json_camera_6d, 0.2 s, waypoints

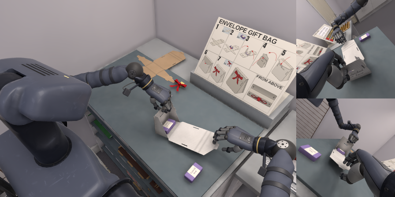R 287 186 864, -35 40 85, -74 -68 2, 30, tips 15 24 124, 21 69 125, 4 69 125, -12 70 121, -28 72 109. L 67 59 957, 22 73 65, -84 -20 50, 0, tips 17 -37 106, 20 -50 107, 6 -45 63, -10 -43 56, -22 -41 51. Base. Camera 1652, -7 -69 -72
{"right": {"position": [0.287, 0.186, 0.864], "rotation": [-0.582, 0.618, -0.529, -0.736, -0.676, 0.020], "gripper": 0.030, "thumb": [0.015, 0.024, 0.124], "index": [0.021, 0.069, 0.125], "middle": [0.004, 0.069, 0.125], "ring": [-0.012, 0.070, 0.121], "little": [-0.028, 0.072, 0.109]}, "left": {"position": [0.067, 0.059, 0.957], "rotation": [-0.490, 0.658, -0.572, -0.845, -0.196, 0.498], "gripper": 0.000, "thumb": [0.017, -0.037, 0.106], "index": [0.020, -0.050, 0.107], "middle": [0.006, -0.045, 0.063], "ring": [-0.010, -0.043, 0.056], "little": [-0.022, -0.041, 0.051]}, "base": [0.000, 0.000, 0.000]}

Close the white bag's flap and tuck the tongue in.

{"right": {"position": [0.272, 0.184, 0.877], "rotation": [-0.582, 0.618, -0.529, -0.737, -0.676, 0.021], "gripper": 0.029, "thumb": [0.015, 0.025, 0.124], "index": [0.021, 0.068, 0.125], "middle": [0.004, 0.068, 0.125], "ring": [-0.012, 0.068, 0.121], "little": [-0.028, 0.070, 0.109]}, "left": {"position": [0.070, 0.060, 0.957], "rotation": [-0.489, 0.659, -0.572, -0.847, -0.200, 0.493], "gripper": 0.000, "thumb": [0.019, -0.048, 0.101], "index": [0.022, -0.038, 0.098], "middle": [0.007, -0.045, 0.064], "ring": [-0.010, -0.043, 0.057], "little": [-0.021, -0.041, 0.051]}, "base": [0.000, 0.000, 0.001]}
